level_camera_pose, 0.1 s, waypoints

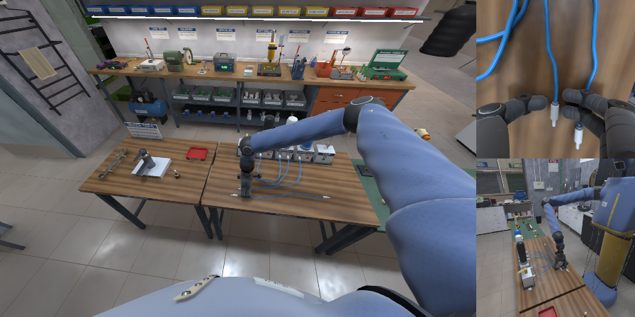R 43 856 521, 0 100 0, -5 0 -100, 23, tips 0 -25 158, 15 20 160, -15 21 160. Base. Camera 858, 0 74 68, 100 0 0
R511714380500600500495500400023t500500500i500500500m500500500 B500500500

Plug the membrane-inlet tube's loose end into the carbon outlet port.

R511715381500600500494500400013t500505500i500495500m500495500 B500501500
